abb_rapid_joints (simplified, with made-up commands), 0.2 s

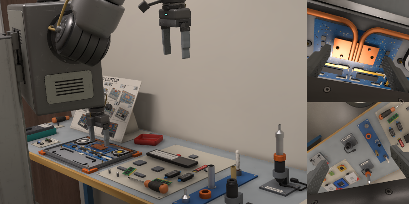R joints 152 12 -126 129 -38 37 -156, 369 -113 1291, 0 0 -100, 0 100 0, 110. L joints 72 77 -123 93 -39 -6 -55, 311 590 847, 0 0 -100, 36 -93 0, 91. Torso joints 880. Base. Camera -189 -1300 1457, 37 90 -23, 92 -39 -6
T_ROB_R: MoveAbsJ [152.4,12.5,-126.1,128.6,-37.5,37.1,-156.1], v10, fine, tool0;
T_ROB_R: g_MoveTo 110.0;
T_ROB_L: MoveAbsJ [71.5,77.2,-123.1,92.9,-39.1,-6.2,-55.1], v10, fine, tool0;
T_ROB_L: g_MoveTo 91.4;
Set_torso [880.4];
Set_base [0.0,0.0,0.0];

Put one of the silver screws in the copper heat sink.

T_ROB_R: MoveAbsJ [152.4,12.4,-126.1,128.5,-37.5,37.1,-156.1], v10, fine, tool0;
T_ROB_L: MoveAbsJ [72.1,78.1,-121.5,98.5,-41.6,-9.9,-45.4], v150, fine, tool0;
